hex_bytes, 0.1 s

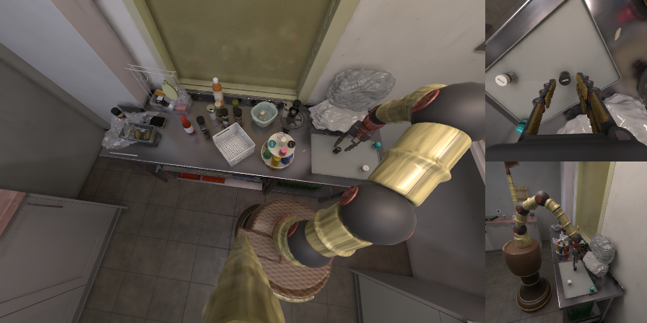R 564 822 410, -1 100 -1, -77 0 64, 47. Base. Camera 928, 0 93 36, 100 0 0

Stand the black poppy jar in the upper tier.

7E37E7844800800800A53800800800
